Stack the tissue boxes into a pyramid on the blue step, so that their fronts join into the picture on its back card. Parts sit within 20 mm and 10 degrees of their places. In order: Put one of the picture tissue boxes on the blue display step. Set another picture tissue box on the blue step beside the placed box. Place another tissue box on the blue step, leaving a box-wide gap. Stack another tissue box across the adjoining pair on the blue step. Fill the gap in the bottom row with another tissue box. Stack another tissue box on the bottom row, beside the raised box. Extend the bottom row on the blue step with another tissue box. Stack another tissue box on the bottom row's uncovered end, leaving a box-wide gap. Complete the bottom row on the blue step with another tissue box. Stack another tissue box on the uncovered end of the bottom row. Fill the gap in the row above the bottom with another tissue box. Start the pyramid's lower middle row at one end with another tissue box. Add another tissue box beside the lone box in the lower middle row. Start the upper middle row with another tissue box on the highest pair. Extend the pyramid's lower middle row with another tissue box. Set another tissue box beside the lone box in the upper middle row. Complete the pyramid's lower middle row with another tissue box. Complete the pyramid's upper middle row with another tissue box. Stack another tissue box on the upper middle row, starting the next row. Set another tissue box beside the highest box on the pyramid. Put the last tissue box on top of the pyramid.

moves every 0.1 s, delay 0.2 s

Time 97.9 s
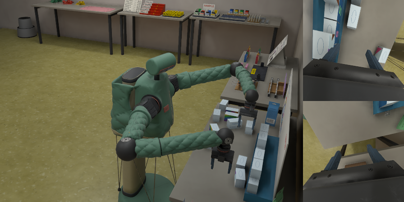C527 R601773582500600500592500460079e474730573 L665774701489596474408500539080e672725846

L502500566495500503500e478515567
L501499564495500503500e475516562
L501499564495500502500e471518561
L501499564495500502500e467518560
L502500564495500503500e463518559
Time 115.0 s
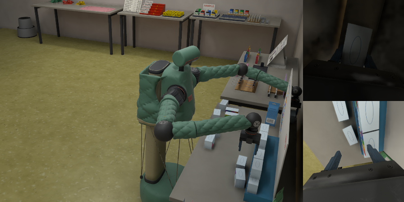C527 R648773624500600500592500461079e522730614 L803823822485591463408500538055e710754918

L507480521e501492498
L510480530
L512483537
L514482542
L511484544
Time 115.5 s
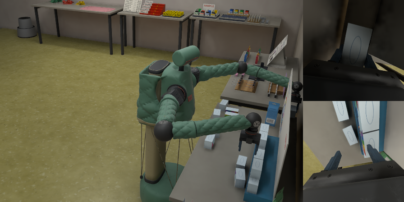C527 R648773624500600500592500461079e522729614 L807816832485591463408500538055e708750922

L502484542
L490484537
L476484532
Re508498499 L463484529e477494533
L452483525e470493539
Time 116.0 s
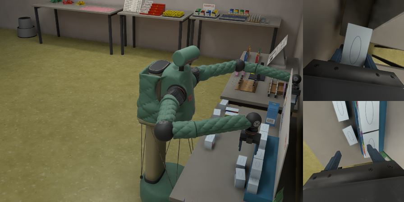C527 R649773624500600500592500461079e522729614 L806807854485591462408500538055e701748934

L444483521500499501500
L440484516500498501500
L440483510499496501500
L440484504499493501500
L439483498500491501500
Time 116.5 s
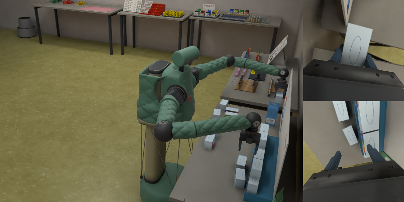C527 R648772624500600500592500461079e522730614 L781800864486592462407500536055e681746957

L440483492500489500500
L439483486500487500500
L442483480499486501500
L448484474499486501500
L453484466500486501500e495496502
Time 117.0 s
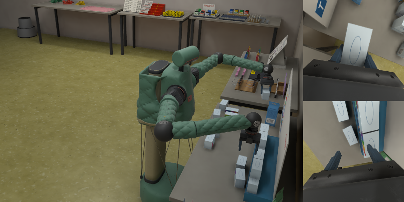C527 R648773624500600500592500461079e523730614 L750792862494592460401501517055e661747973

L459484458500487500500e506494496
L465486452500487500500e517493489
L468487448499486501500
L470486446499486501500
L472486449500488500500
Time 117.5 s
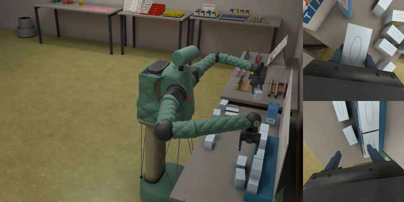C527 R648773624500600500592500461079e523730614 L728785841504592460400500492055e663745971

L476488457500490500500
L481490466499491500500
L486493476499493500500e520490483
L491495486e514494488
L496496494500499500500e509497493
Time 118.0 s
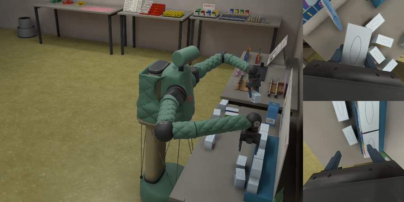C527 R649773624500600500592500461079e523730614 L716779818512591461404500472055e677740961

L498499499
hold
L500499502499500500500
hold
hold
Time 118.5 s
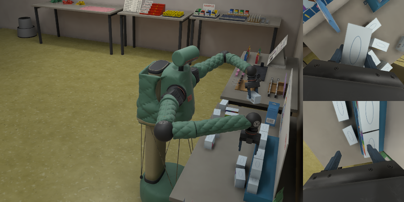C527 R648773624500600500592500461079e522730614 L714778815512591461405500470055e678740959

L499499501
B496494501
B490483504
B483470507
B477461508
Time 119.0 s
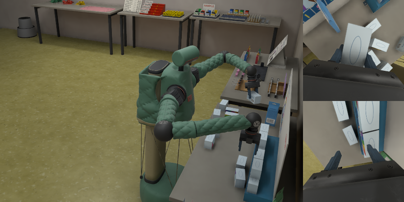C527 R648773624500600500592500461079e520730611 L713779815512591461405499470055e675740958

B472453509
B470448510
B468445511
B470449511
B472453510
